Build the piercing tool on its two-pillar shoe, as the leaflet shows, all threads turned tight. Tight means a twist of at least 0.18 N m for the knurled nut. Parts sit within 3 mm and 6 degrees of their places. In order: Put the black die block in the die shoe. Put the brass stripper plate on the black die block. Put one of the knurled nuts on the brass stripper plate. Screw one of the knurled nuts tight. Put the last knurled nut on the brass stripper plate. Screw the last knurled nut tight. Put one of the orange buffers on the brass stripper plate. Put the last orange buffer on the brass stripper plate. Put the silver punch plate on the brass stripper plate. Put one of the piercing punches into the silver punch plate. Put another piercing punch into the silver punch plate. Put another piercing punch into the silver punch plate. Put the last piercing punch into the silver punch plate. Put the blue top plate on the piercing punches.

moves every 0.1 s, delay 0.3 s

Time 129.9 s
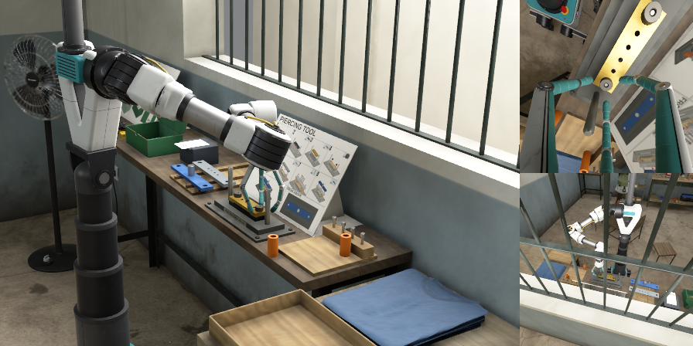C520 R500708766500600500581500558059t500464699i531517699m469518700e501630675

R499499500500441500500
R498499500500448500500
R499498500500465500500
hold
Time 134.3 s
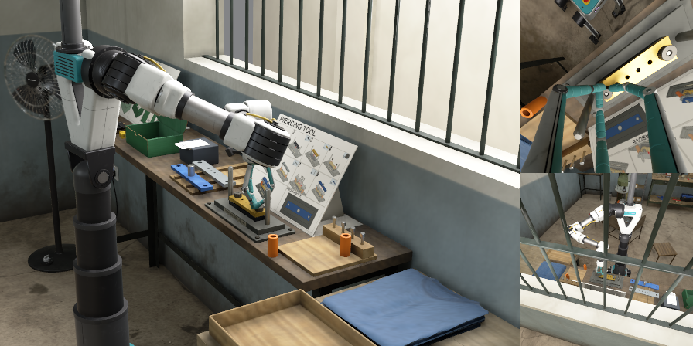C520 R497707768499600500560500580004t500493696i505502695m494488693e501629676

R509501496500515498500t500519492i476487487m527499490
R509501496499515498500t500517493i478488489m525500492
R508502496499516498500t500516494i479490490m524501493
R508502496499516499500t500515494i479491490m523502493
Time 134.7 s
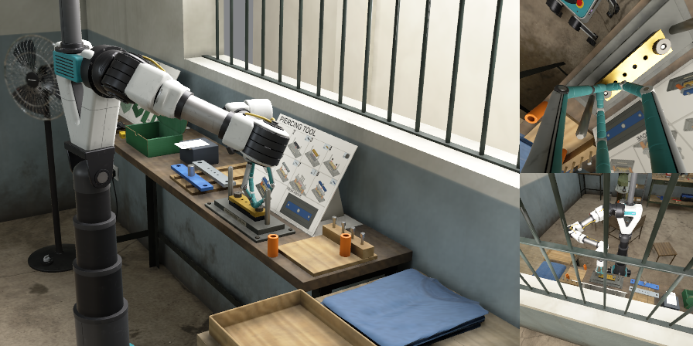C520 R497707767499600501569500572004t500494696i506501696m494489693e501629675

R508502496499516499500t500514495i481492491m521503494
R508502496499515499500t500513495i482493492m520504494
R507502496499515498500i482494492
R507502496499514498500t500512496m519504495
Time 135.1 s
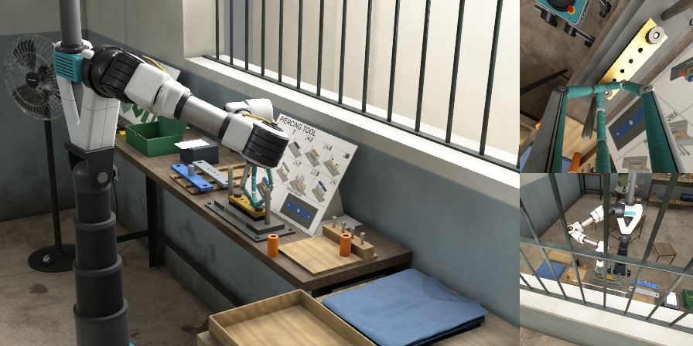C520 R497707767499600500581501559005t500493696i507500696m493489694e501630675

Ri482495493
Rm518504495
Rt500511496i482496493
Ri483496493
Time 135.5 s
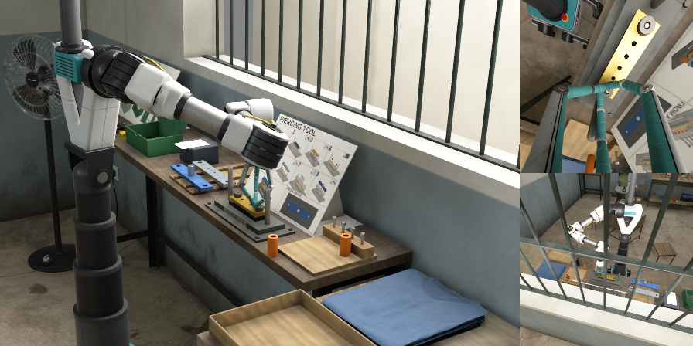C520 R498707767499600500589501546006t500493696i508499697m493489694e501631675

hold
R500499500500500500500m517505496
hold
hold
Rt500509497
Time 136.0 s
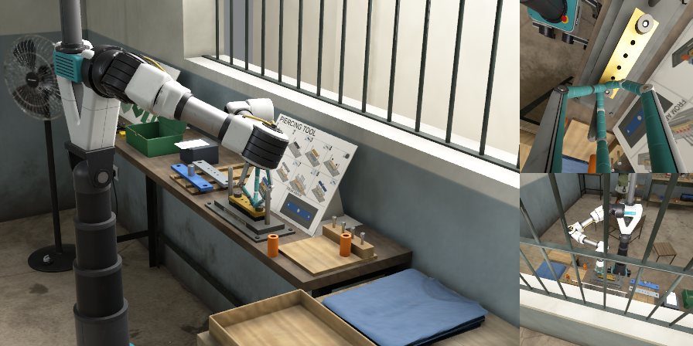C520 R498707767498600499589502546005t500494696i508499697m493490694e501631676

R498499500500500500500
Ri484495493
hold
R500499500i485495493
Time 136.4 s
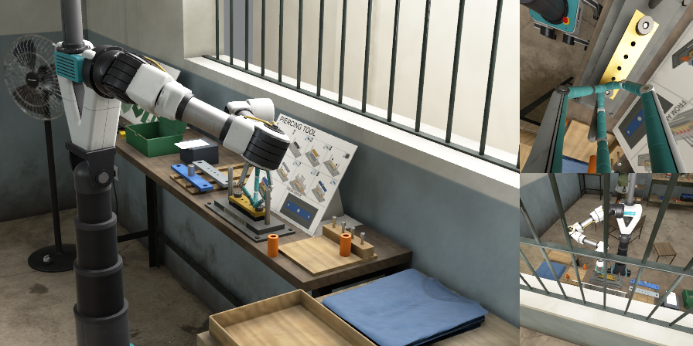C520 R497707767497600500589502546002t500495696i507500697m493491695e501631676

Rt500507497
R498499500i486495494m516503496
Rt500506497
Ri487495494
R499499500m515504496
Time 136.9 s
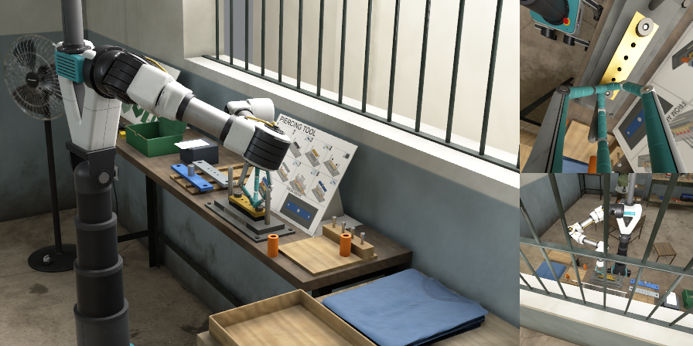C520 R497707768497600500589503546001t500496696i506501696m493492695e501631676

Rt500505497m513501496
Rt500501498i491497496m510505497
Rt500490501i503504500m498512502
Rt500479503i515511503m485520505
Rt500476504i518513504m481522506
Rt500485503i514508503m482522506
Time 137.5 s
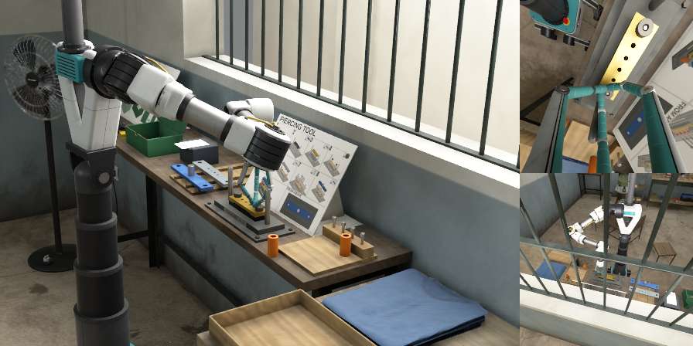C520 R497707768497600500589503546002t500495695i506503696m492493694e501631676

Rt500496501m481519506
Ri501500500m486516505
Rt500501500i500499500m486517506
R503503498500489497500i499499500m485518506
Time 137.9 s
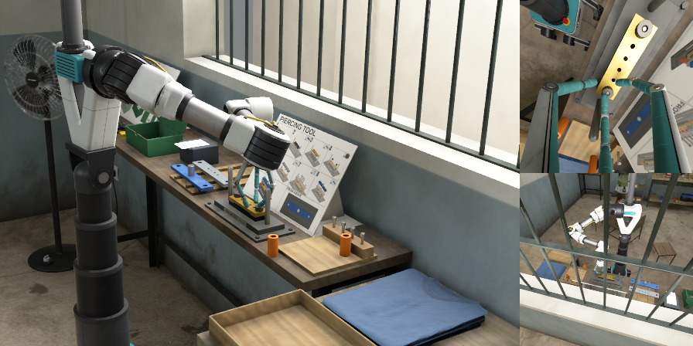C520 R496706768497600500589502546036t500472699i523515700m483505696e501631677

R509505496500469497500t500501500m484518506
R510507495500451498500m484518506
R509507496500441499500m483520506
R507506498501437500500m480524507
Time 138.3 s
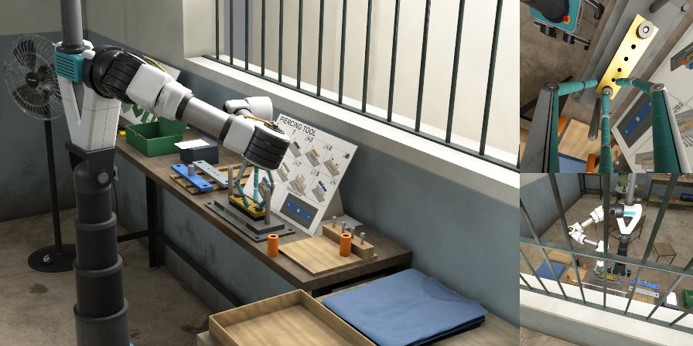C520 R497706767499600499582501557035t500473699i523514700m483506697e501631676

R503506500500436501500t500501501i499499500m478524507
R500502500500449501500m500499500e503490498
R497498500500469500500t500501500m510488497
Rm512487497
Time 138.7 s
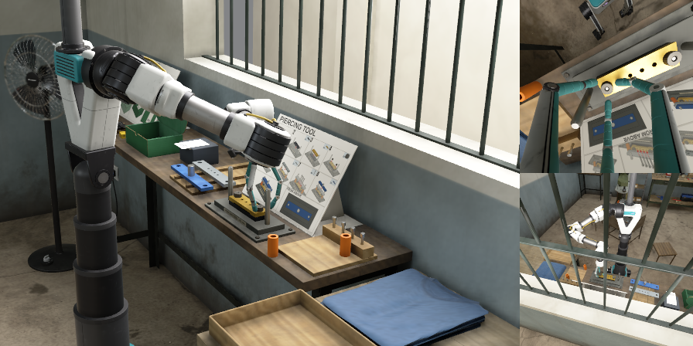C520 R500708766500600500526500597051t500474699i522513700m466527703e501629675

Rm507492498
hold
hold
Rt500503500i497498500m503498500
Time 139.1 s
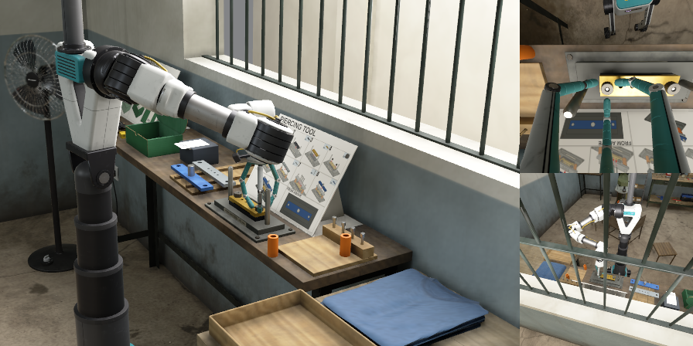C520 R500708766500600500499500600039t500475699i522513700m477514700e502627675

Rt500509500i492495500m508495500
Rt500512500i489494500m511494500
Rt500501500i497498499m503498499
Rt500507497i488493495m512493495
Rt500515493i478487489m522488489
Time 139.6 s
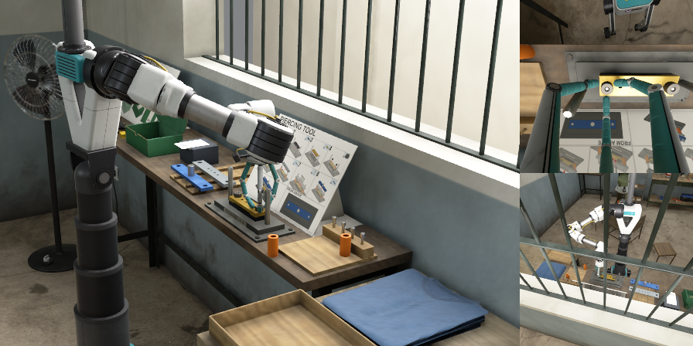C520 R500708766500600500499500600026t500481699i517510700m483510700e502627676

R498499500500502500500i478488491m521488491
R498498500500508500500t500517494i475486489m524487490
R498498500500514500500t500518494i472485488m526486489
R498498500500518500500i471485487m527486488
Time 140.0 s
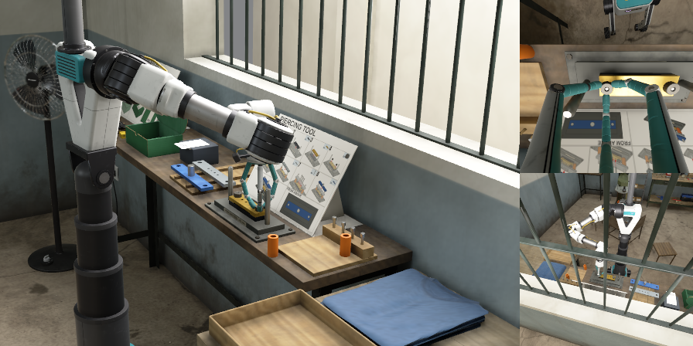C520 R500708766500600500499500600020t500484698i515508699m486508699e502627676

R498498501500520499500t500521492i467484485m530483486
R498498501500519499500t500523491i464484483m531481484
R498498501500517500500i463486483m531479484
R498498501500515500500i462488483m530478484
